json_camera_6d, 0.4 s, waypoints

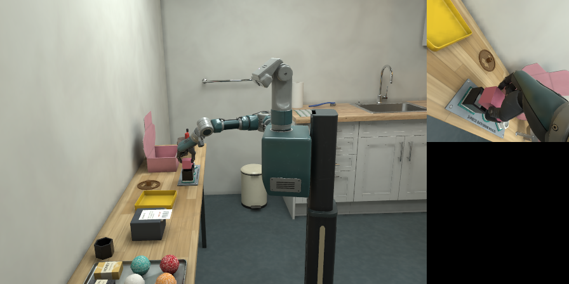R -138 96 1777, 3 80 59, -100 2 2, 25, tips 15 17 125, 15 71 125, 6 45 63, -10 42 56, -22 42 51. Base. Camera 1501, -4 -96 -27
{"arm": {"position": [-0.138, 0.096, 1.777], "rotation": [-0.001, 0.595, -0.804, -1.000, 0.024, 0.019], "gripper": 0.025, "thumb": [0.015, 0.017, 0.125], "index": [0.015, 0.071, 0.125], "middle": [0.006, 0.045, 0.063], "ring": [-0.010, 0.042, 0.056], "little": [-0.022, 0.042, 0.051]}, "base": [0.000, 0.000, 0.000]}

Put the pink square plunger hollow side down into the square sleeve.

{"arm": {"position": [-0.137, 0.100, 1.781], "rotation": [-0.001, 0.594, -0.805, -1.000, 0.025, 0.019], "gripper": 0.010, "thumb": [0.016, 0.035, 0.121], "index": [0.017, 0.053, 0.121], "middle": [0.006, 0.045, 0.063], "ring": [-0.010, 0.041, 0.057], "little": [-0.021, 0.042, 0.051]}, "base": [0.000, 0.000, 0.000]}
